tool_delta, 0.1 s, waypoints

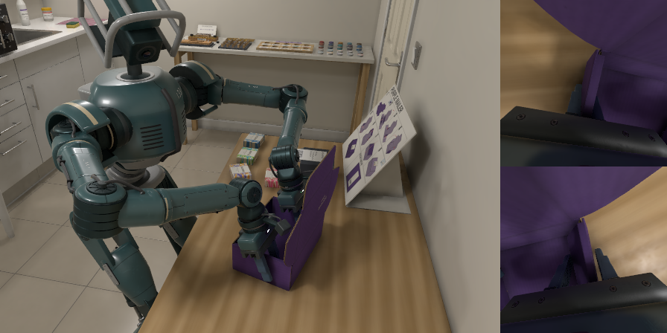R 61 672 684, 32 94 -13, -47 3 -88, 43. L 158 687 869, 29 94 -16, -47 -1 -88, 9. Base. Camera 706, 1 50 87, 100 -1 0

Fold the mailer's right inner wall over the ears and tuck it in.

R498506511499500500494 L497498516499502500491 B500500500
